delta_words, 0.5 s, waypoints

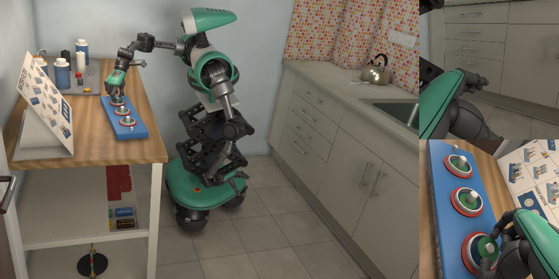R -356 643 1509, -1 100 -7, -26 -7 -96, 20, tips 17 22 107, 17 70 108, 6 44 64, -10 42 57, -22 42 52. L 319 1099 1578, 83 55 -8, -40 48 -78, 96, tips 15 12 123, 21 -106 124, 4 -106 125, -13 -107 122, -28 -104 102. Base. Camera 1532, 6 47 88, 99 -12 0

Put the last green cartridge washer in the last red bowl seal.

R down 4 tipaway 0 close 2t501500500i500499500m500500500r500499501l500500500 L right 0 B500500500
